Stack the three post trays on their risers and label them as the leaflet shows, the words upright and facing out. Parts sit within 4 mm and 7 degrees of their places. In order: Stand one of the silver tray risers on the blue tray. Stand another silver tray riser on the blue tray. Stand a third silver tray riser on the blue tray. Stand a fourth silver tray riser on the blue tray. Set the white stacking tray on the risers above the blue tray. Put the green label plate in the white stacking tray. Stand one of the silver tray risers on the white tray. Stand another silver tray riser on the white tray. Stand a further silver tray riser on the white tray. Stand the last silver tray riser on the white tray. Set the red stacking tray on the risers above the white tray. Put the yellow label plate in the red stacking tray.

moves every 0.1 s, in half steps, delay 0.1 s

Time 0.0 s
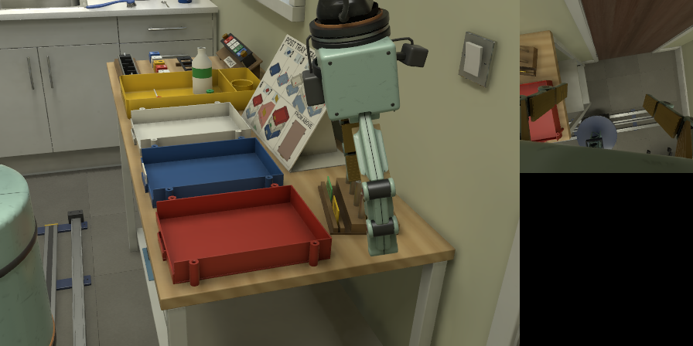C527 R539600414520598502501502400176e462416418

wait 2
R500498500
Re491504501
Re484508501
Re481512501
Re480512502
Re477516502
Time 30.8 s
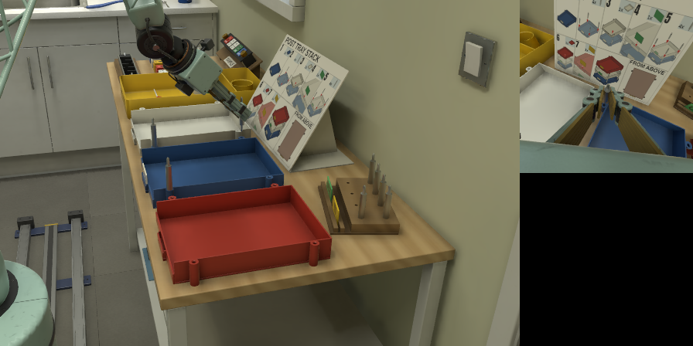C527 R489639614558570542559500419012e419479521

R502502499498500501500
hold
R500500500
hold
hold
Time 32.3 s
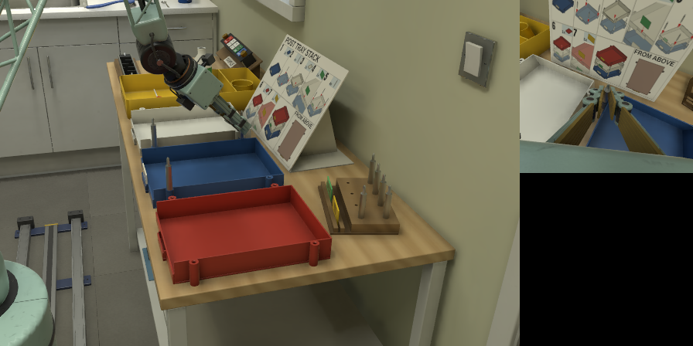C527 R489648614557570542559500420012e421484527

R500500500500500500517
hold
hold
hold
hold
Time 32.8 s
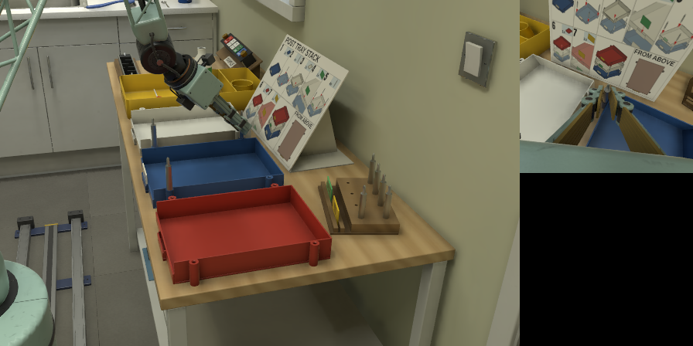C527 R489648614557570542559500420023e421484527

hold
hold
hold
R500472500500502500500
R500440500500504500500
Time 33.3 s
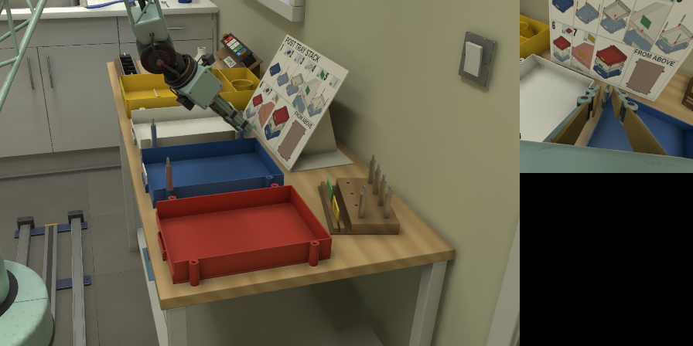C527 R489648614557570542559500420030e421484527

R499406498500508500500
R502396496498512501500
R512396482498516501500
R525408463498518501500
R543450436500516500500
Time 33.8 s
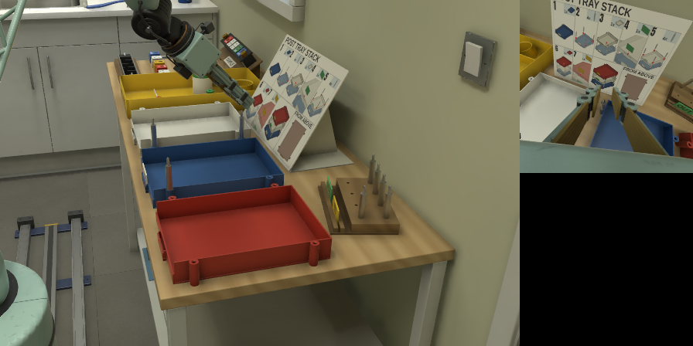C527 R490626613560571538553500415030e415473514

R557486414500516500500
R566512403500516500500
R565516401499514498500
R562516400497514500500
R564516399497516500500
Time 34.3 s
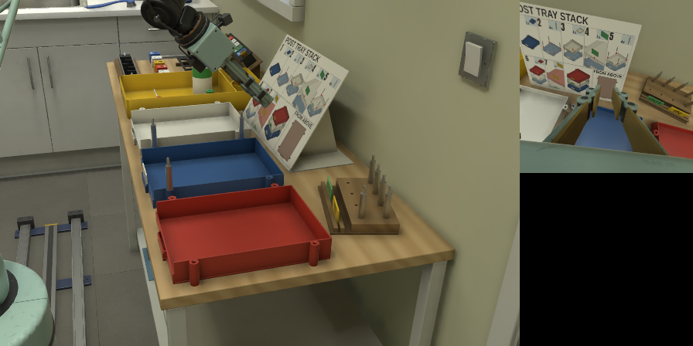C527 R503621592564571530542501409030e419467502

R565516401497516500500
R565518401497516500500
R565516401497516500500
R564516399497516500500
R564516399497516500500
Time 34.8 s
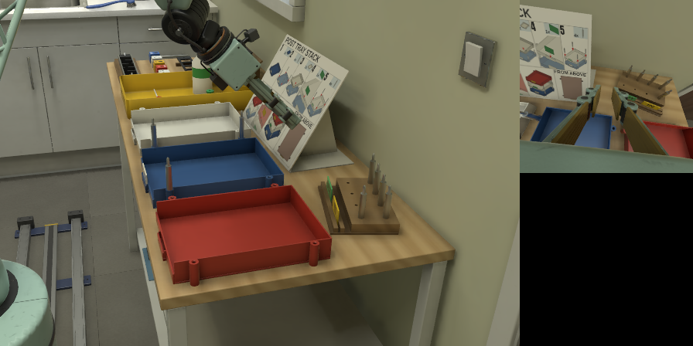C527 R518624569566572523532501405030e428465494

R563518402497516500500
R562516403497516500500
R563516402497516500500
R562516400497516500500
R562516403497516500500
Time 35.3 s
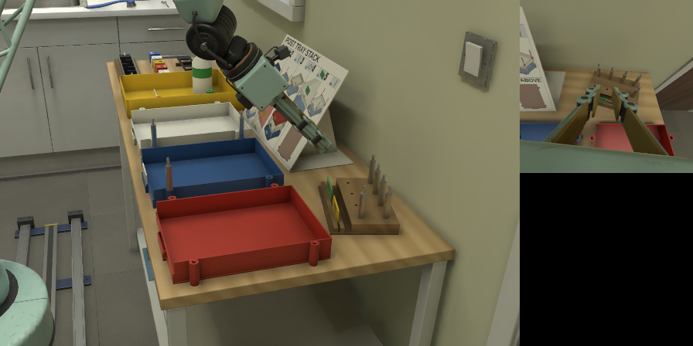C527 R536628541568572514519501402030e438465486

R559516410497516500500
R553516419497514500500
R535522446
R518526473499506498500
R504520492
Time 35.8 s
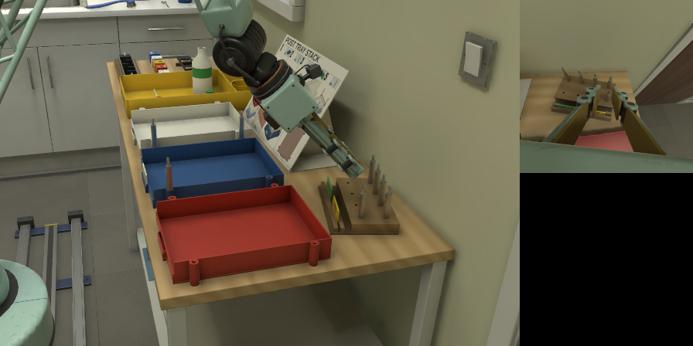C527 R550632519568573506508501400030e449467479

hold
hold
hold
R511530502
R521560502
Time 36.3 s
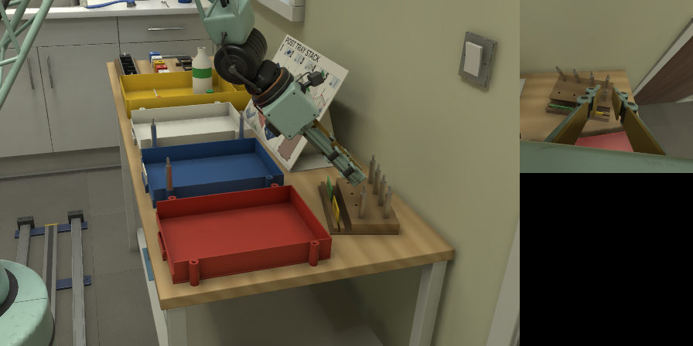C527 R551635518569572505507500400030e451468481

R531580503
R527572501
R523556501
R516538501
R506516501
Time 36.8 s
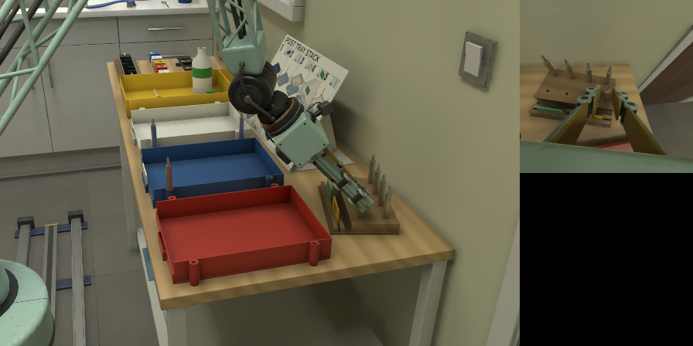C527 R557652519569573504506500400029e465480489

hold
hold
hold
R500500500500500500470
R500500500
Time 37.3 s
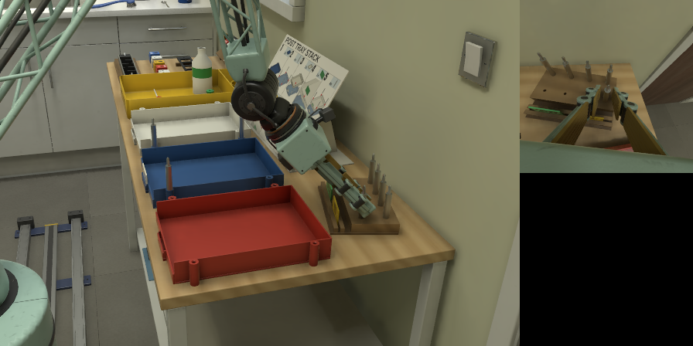C527 R558654519569572505507500400030e467482490

hold
hold
hold
hold
R500496500
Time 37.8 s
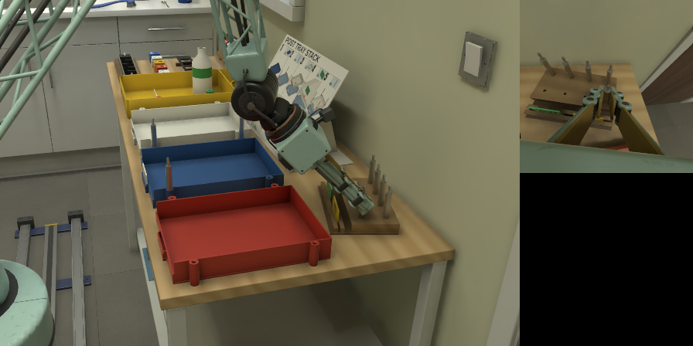C527 R558654519569572505507500400012e467482490

R500478500
R497454502500498500500
R485436510500496500500
R470432521500492500500
R448442537500490500500
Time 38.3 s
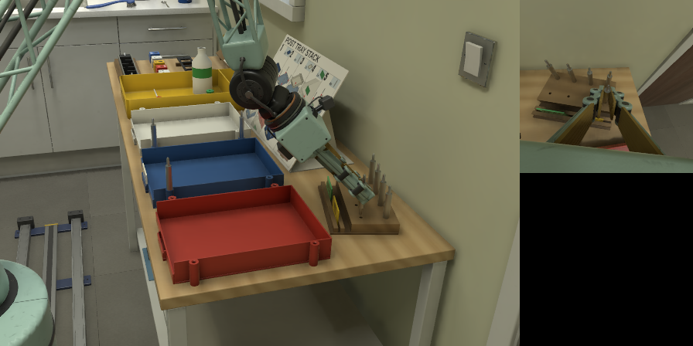C527 R557647519569572505508500400012e461476486

R426456551500488500500
R414474562500490500500
R411486565500492500500
R409492566501494502500
R408496564500494503500
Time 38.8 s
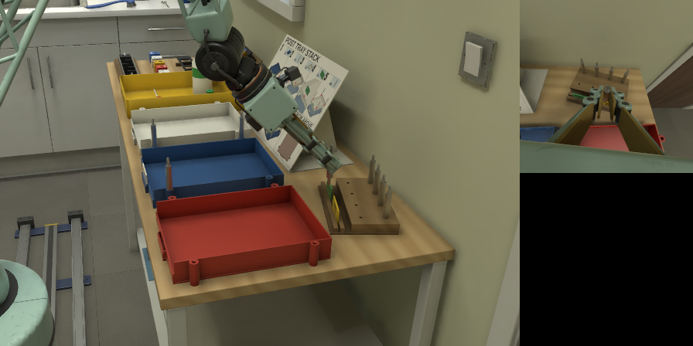C527 R540635531569572511516500401012e444468487

R408500564500492503500
R411506565
R417508560501494502500
R427512553501494502500
R450520537501494502500
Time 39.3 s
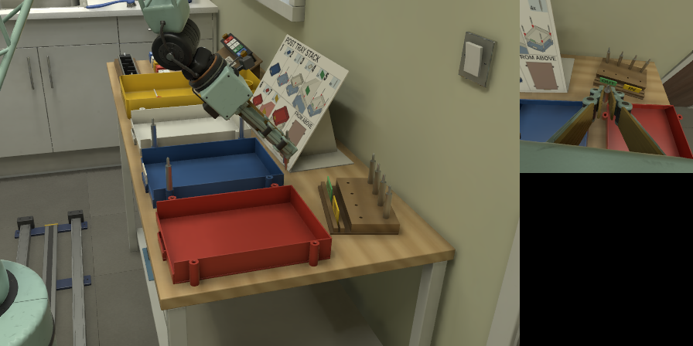C527 R515635549568572514521499402012e430467496

R475524520
R493518507
hold
hold
hold
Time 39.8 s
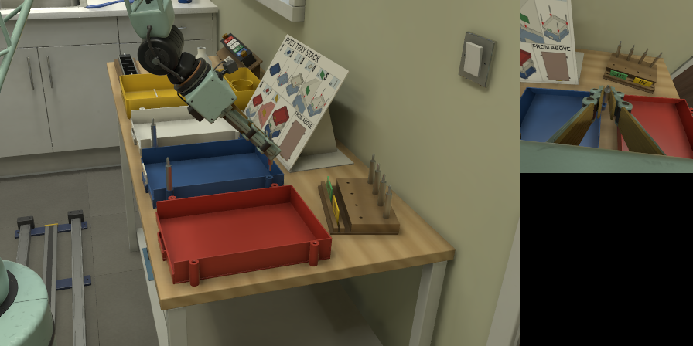C527 R508639554568572516524500403012e428469502

hold
R500512500
R498524501
R500530500
R500530500
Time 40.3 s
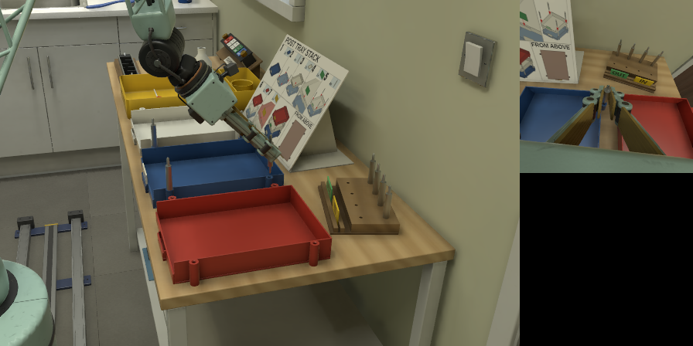C527 R508641554567572516523500403012e429470503

R500530500
R500528500
R499516498
hold
hold
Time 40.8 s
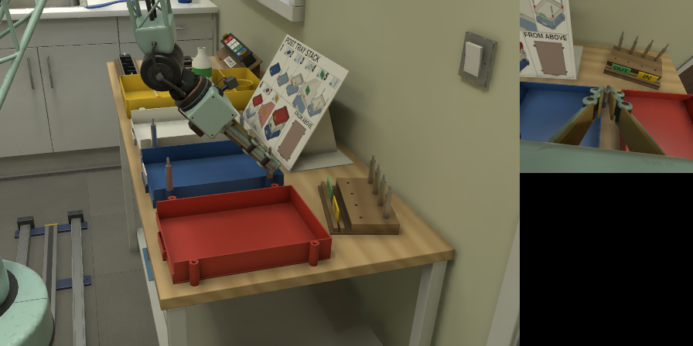C527 R508648554568572516524500403012e432475509

hold
R500500500500500500518
hold
hold
hold
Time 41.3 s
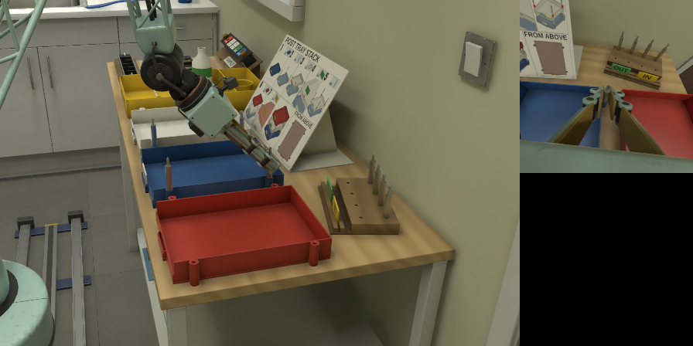C527 R508648554567572516524500403017e432475509

hold
hold
hold
hold
R500472500
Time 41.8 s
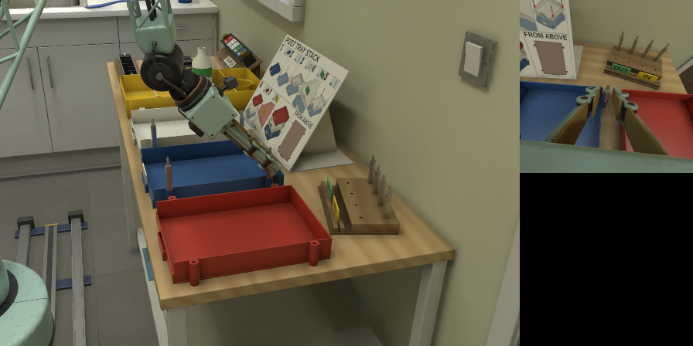C527 R508648554567572516524500403030e432475509

R500442500500498500500
R500408500
R498398504500498503500
R487398516500498503500
R470416533500498503500
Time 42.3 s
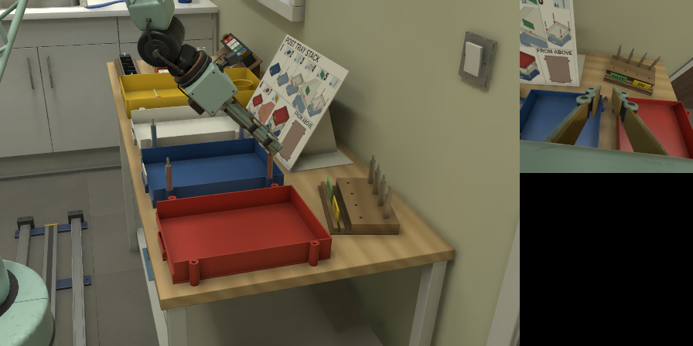C527 R507632555567572517525500403030e424465495

R451462559500498503500
R434506573498498501500
R428534582498498501500
R426540583
R427536580501496502500
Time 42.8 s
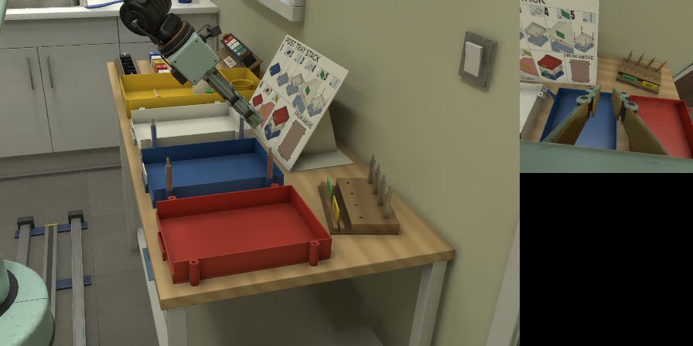C527 R494624569565574517526499404030e414462496

R426538583
R427536580
R426538583501496504500
R428538582
R428534582502496503500
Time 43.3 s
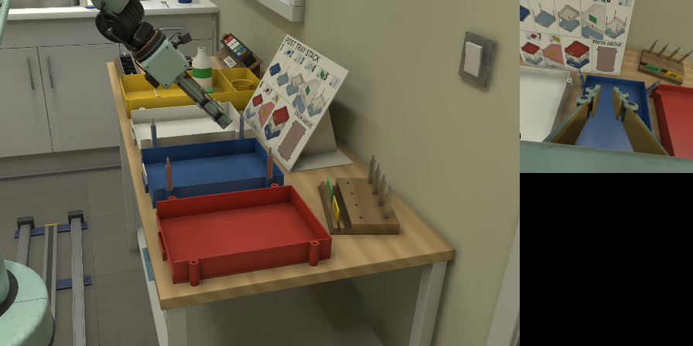C527 R475634591564575517528499404030e405471514

R426536583502494503500
R428536579
R432536574
R443534564502496503500
R462532544
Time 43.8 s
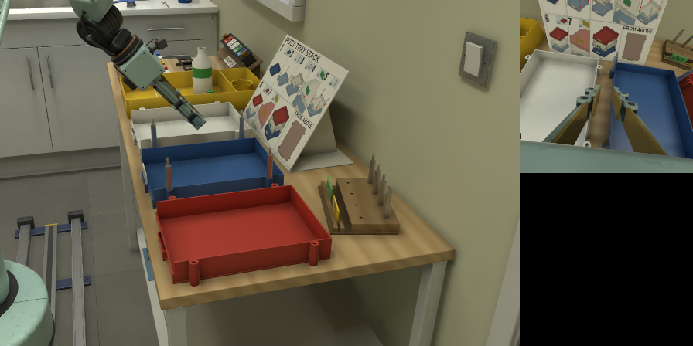C527 R458642609563576518529499404030e395481530

R483530521
R497520507
R500506500501498502500
R502500499
hold
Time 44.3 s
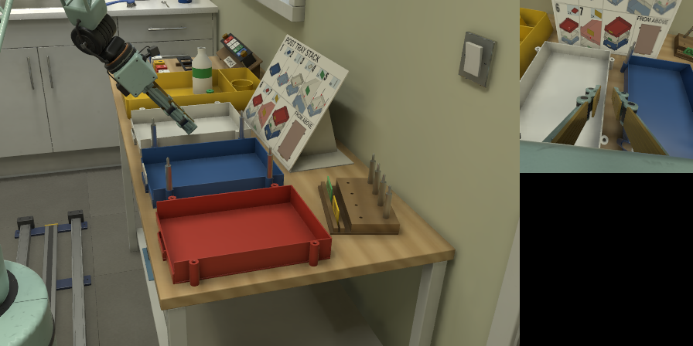C527 R451649617562576520531500405030e393486536

hold
hold
R507522503500500500488
R516544506
R522556507
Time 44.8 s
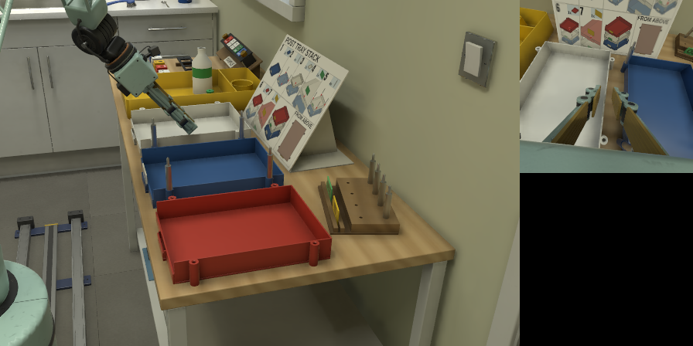C527 R451649617561577520531500405030e394487536

R519548506
R513536505
R509526503
hold
R500504500
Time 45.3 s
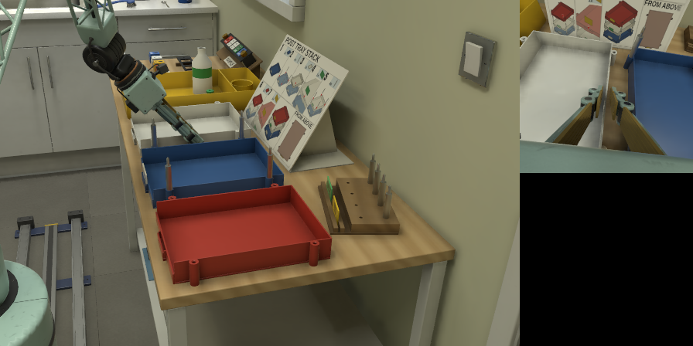C527 R456661619561577519531500405018e397494544

hold
hold
R500500500500500500482
hold
hold
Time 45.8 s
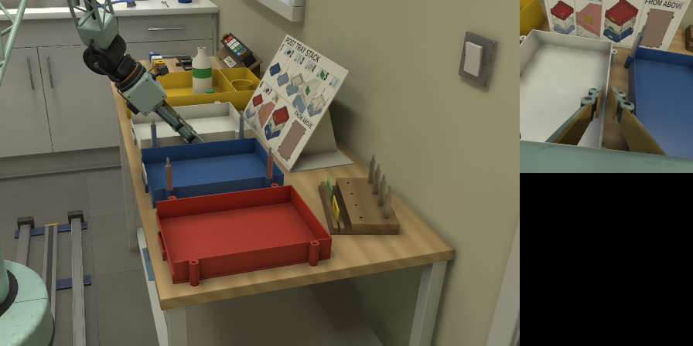C527 R456662619561577520531500405018e397495544

hold
hold
hold
R500496500
R500474500
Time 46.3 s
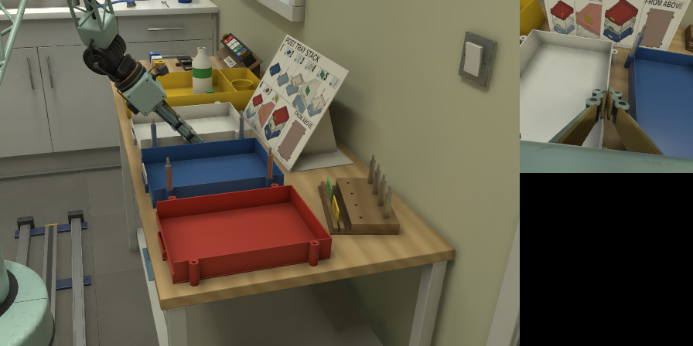C527 R456662619561577520531500405002e397495544

R500446500
R502414499
R500396497
R500386493
R499386488
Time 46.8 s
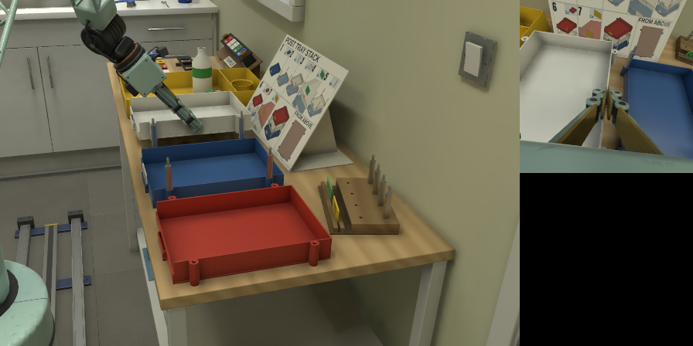C527 R456647618561577518531498405002e396486535

R500388483
R500390476
R500394461
R501406446506502501500
R501428424
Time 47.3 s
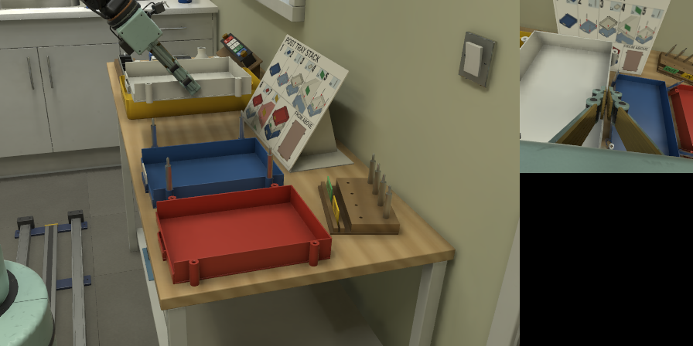C527 R456619612561577519531499405002e394469514

R501458407504502499500
R506488396
R511510393
R523524394
R532524395
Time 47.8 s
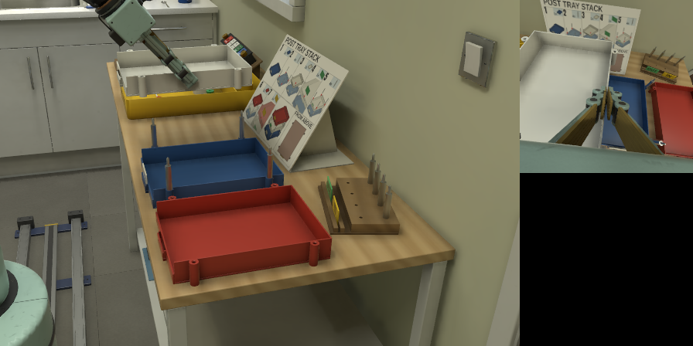C527 R457610589561576522532502405002e393458492

R541524398501504502500
R547522399
R552522403
R554522409
R552524417
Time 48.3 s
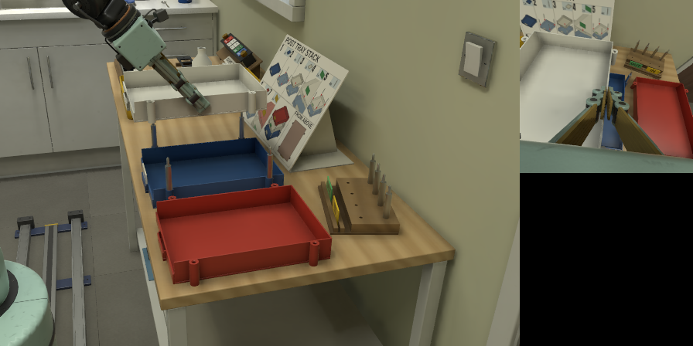C527 R466615565561576522532502405002e398453481

R546524429
R530524452
R516524477
R504516492
hold
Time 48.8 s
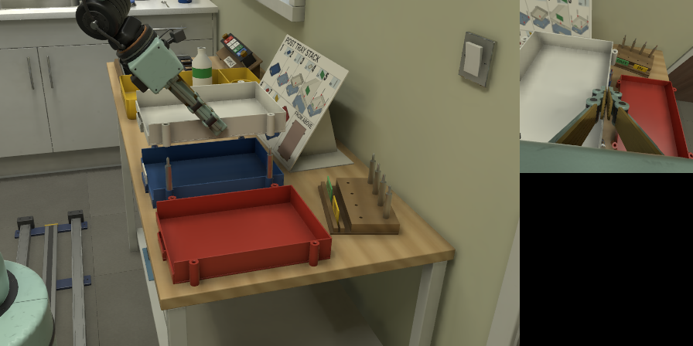C527 R477623547561576521531502405002e405453479

hold
hold
R500498500506500501500
hold
R498496501506500501500
